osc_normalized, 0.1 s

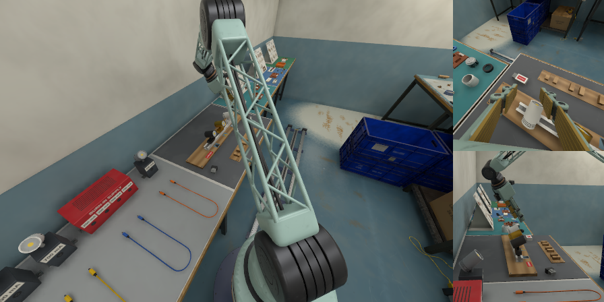R 888 -423 178, -25 -53 -81, -81 57 -13, 66. Base. Head -32 45. Camera 49 167 716, 60 -38 -70, -53 -85 0

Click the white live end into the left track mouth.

[-0.024, -0.057, -0.003, 0.013, 0.019, 0.111, 0.25, 0.000, 0.000, 0.000, 0.000, 0.000]
